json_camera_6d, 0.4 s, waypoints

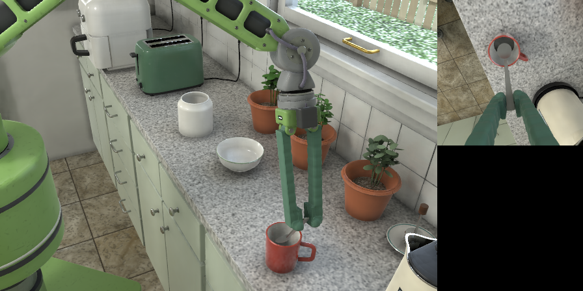R 165 140 834, 10 97 23, 96 -16 25, 13. Camera 768, 1 -84 -54
{"arm": {"position": [0.165, 0.140, 0.834], "rotation": [-0.275, -0.195, 0.941, 0.956, -0.157, 0.247], "gripper": 0.013}}

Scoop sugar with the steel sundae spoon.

{"arm": {"position": [0.162, 0.066, 0.800], "rotation": [-0.270, -0.155, 0.950, 0.958, -0.147, 0.248], "gripper": 0.000}}
